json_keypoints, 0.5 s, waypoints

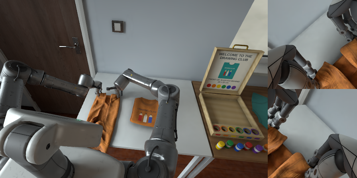R 730 20 34, -5 0 -100, 95 31 -5, 0, tips 17 41 135, 26 55 136, 10 56 137, -11 51 132. L 715 166 36, -5 -1 -100, -99 11 5, 0, tips 17 -40 135, 26 -54 136, 6 -57 136, -12 -51 131. Base. Camera -32 -180 863, 71 8 -70, 14 -99 4
{"right": {"points": [736.0, 20.7, 154.1, 720.8, 17.2, 34.7, 739.8, 23.3, 33.8], "thumb": [16.8, 40.6, 135.4], "index": [26.0, 55.4, 136.1], "middle": [9.6, 55.7, 137.2], "ring": [-11.1, 51.5, 131.6]}, "left": {"points": [721.5, 167.1, 155.9, 705.5, 166.9, 36.5, 725.3, 164.7, 35.5], "thumb": [16.7, -39.5, 135.0], "index": [25.7, -54.4, 135.8], "middle": [6.2, -57.0, 136.3], "ring": [-11.6, -51.4, 130.9]}, "base": [0.0, 0.0, 0.000]}

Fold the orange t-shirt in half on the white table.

{"right": {"points": [694.0, 18.7, 213.9, 688.9, 15.8, 93.6, 708.0, 21.6, 94.3], "thumb": [21.7, 76.9, 118.9], "index": [20.3, 35.6, 127.0], "middle": [6.0, 41.6, 129.9], "ring": [-11.1, 52.1, 131.4]}, "left": {"points": [680.3, 164.8, 215.4, 674.8, 166.6, 95.1, 694.7, 164.1, 95.8], "thumb": [20.7, -74.6, 120.0], "index": [19.9, -34.5, 126.5], "middle": [5.7, -46.3, 130.6], "ring": [-11.6, -51.8, 130.9]}, "base": [-0.1, 0.0, 0.000]}
